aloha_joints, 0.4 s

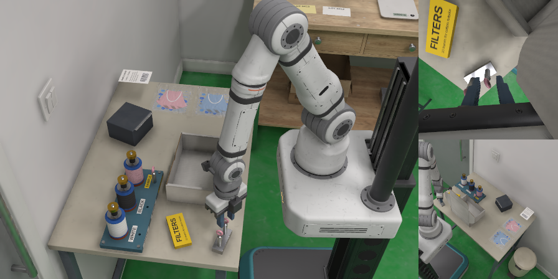R joints -32 26 143 0 12 80, 331 168 81, 0 0 -100, -74 -67 0, 29. Torso joints 596. Base. Camera 361 985 1182, 1 -72 -70, -100 -2 0
[-0.555, 0.453, 2.488, -0.002, 0.206, 1.388, 0.26, 0.596, 0.000, 0.000, 0.000]

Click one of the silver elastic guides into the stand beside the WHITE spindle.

[-0.555, 0.460, 2.487, -0.002, 0.200, 1.388, 0.00, 0.596, 0.000, 0.000, 0.000]
